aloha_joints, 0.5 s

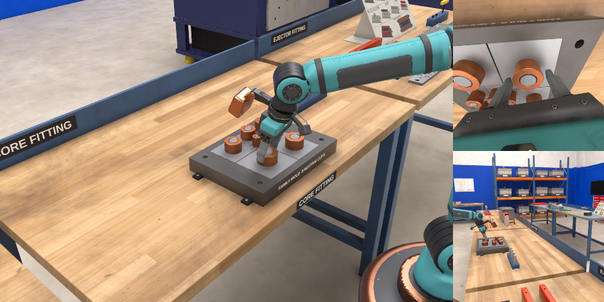R joints -38 -9 112 -8 63 31, 518 316 938, 26 4 -96, -16 99 0, 68. Camera -150 1231 1619, 57 -64 -51, -75 -66 -2
[-0.657, -0.150, 1.949, -0.145, 1.105, 0.549, 0.62]

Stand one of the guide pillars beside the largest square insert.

[-0.503, -0.160, 1.859, -0.088, 1.235, 0.397, 0.33]
